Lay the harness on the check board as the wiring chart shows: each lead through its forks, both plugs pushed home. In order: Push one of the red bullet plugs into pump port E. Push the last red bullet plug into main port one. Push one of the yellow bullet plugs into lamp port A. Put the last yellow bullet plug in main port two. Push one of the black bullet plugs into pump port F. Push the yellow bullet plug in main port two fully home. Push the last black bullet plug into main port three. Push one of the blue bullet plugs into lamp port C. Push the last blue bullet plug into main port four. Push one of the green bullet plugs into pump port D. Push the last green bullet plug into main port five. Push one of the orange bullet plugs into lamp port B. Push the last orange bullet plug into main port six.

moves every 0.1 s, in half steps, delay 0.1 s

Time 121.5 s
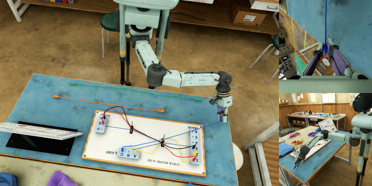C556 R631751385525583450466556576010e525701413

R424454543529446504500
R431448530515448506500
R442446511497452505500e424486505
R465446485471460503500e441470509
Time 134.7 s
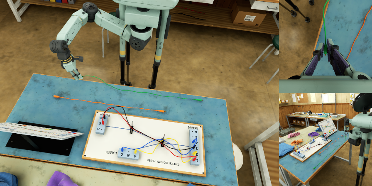C556 R419747446528596499522493403010e429694532

R585444478500500433500e482534468
R576442464501506435500e481532461
R565440450504514435500e482536458
R556442439507518435500e483540457
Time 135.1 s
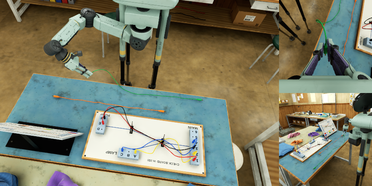C556 R436735442568573498518482403010e426701527

R544446424509522438500e485538453
R535450407509526441500
R524458393510532448500
R517468378509536454500e492538452
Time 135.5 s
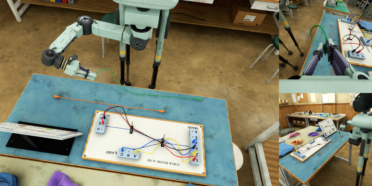C556 R446722424593534487492485401010e422711514

R511482370508540465500e493528454
R507494366508544475500e497522464
R508508360507546484500e498518463
R512526359504544489500e500520462
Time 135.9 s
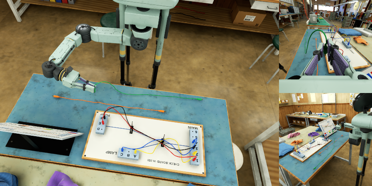C556 R448719397592515463463495407010e421716504

R523544366503540495500e500524456
R532556381503534497500e502526455
R543570404503526497500e504536461
R546574429502518496500e506540472
